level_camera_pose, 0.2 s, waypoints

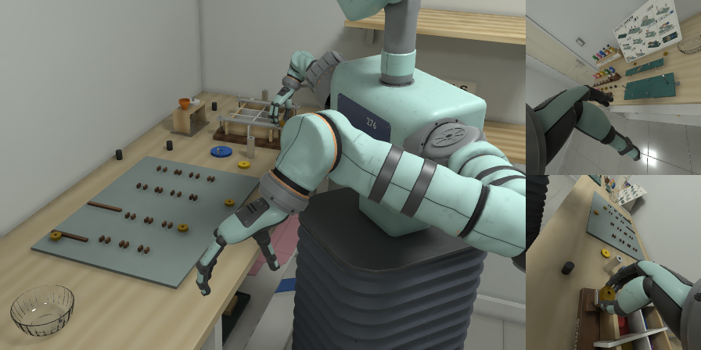R 73 738 1734, 2 100 -5, -79 -2 -61, 20, tips 10 23 104, 20 56 105, 5 55 104. L -22 466 586, 0 100 0, 91 0 42, 81, tips 13 10 103, 18 -89 104, 3 -90 105. Base. Camera 828, 1 48 88, 100 -2 0
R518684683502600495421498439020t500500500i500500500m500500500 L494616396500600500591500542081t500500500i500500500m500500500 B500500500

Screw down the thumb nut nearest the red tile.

R519684683502600494403500476003t506527490i498487496m499489496 L495616396500600500591500542081
